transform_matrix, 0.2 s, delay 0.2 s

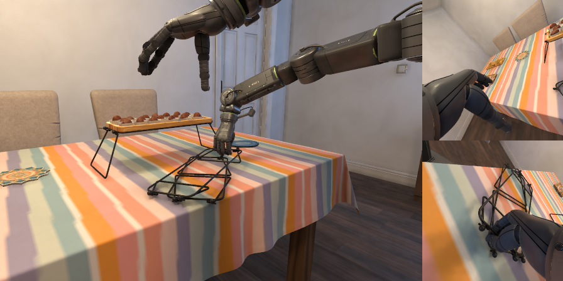R 475 -556 30, -9 -24 -97, 33 91 -26, 0, tips 11 46 97, 17 36 100, 4 35 98, -10 47 102, -23 52 91. L 551 -62 294, 26 0 -97, -97 0 -26, 81, tips 13 10 103, 18 -89 104, 3 -90 105, -11 -90 102, -24 -88 86. Camera 450 371 286, 10 -97 -22, -99 -10 1
right matrix: -0.939 0.332 -0.089 0.475 0.344 0.907 -0.244 -0.556 -0.001 -0.260 -0.966 0.030; gripper: 0.000; thumb: 0.011 0.046 0.097; index: 0.017 0.036 0.100; middle: 0.004 0.035 0.098; ring: -0.010 0.047 0.102; little: -0.023 0.052 0.091
left matrix: -0.002 -0.966 0.258 0.551 -1.000 0.001 -0.004 -0.062 0.004 -0.258 -0.966 0.294; gripper: 0.081; thumb: 0.013 0.010 0.103; index: 0.018 -0.089 0.104; middle: 0.003 -0.090 0.105; ring: -0.011 -0.090 0.102; little: -0.024 -0.088 0.086

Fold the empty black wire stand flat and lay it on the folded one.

right matrix: -0.939 0.332 -0.088 0.468 0.343 0.907 -0.243 -0.549 0.000 -0.259 -0.966 0.112; gripper: 0.046; thumb: 0.010 0.009 0.102; index: 0.021 0.068 0.108; middle: 0.002 0.067 0.105; ring: -0.011 0.070 0.102; little: -0.023 0.072 0.092
left matrix: -0.002 -0.966 0.258 0.550 -1.000 0.001 -0.005 -0.062 0.005 -0.258 -0.966 0.294
